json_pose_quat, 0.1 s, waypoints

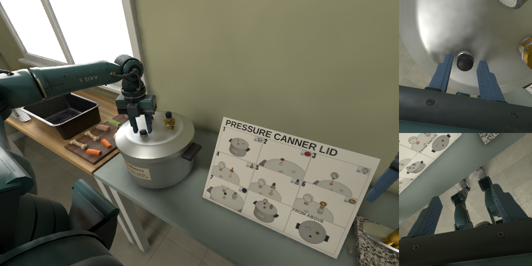R 393 -128 1156, 0 0 -100, -32 -95 0, 75. L 405 496 1042, 0 1 -100, 56 -83 -1, 37. Base. Head 35 38. Camera 100 49 1418, 65 45 -61, 57 -82 0
{"right": {"position": [0.393, -0.128, 1.156], "rotation": [0.002, -0.987, 0.160, 0.000], "gripper": 0.075}, "left": {"position": [0.405, 0.496, 1.042], "rotation": [0.005, -0.956, -0.294, 0.000], "gripper": 0.037}, "base": [0.000, 0.000, 0.000], "head": [0.603, 0.662]}

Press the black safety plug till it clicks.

{"right": {"position": [0.394, -0.128, 1.156], "rotation": [0.000, -0.987, 0.159, 0.002]}, "left": {"position": [0.406, 0.496, 1.040], "rotation": [0.005, -0.955, -0.295, 0.000]}, "base": [0.000, -0.001, 0.000], "head": [0.591, 0.656]}
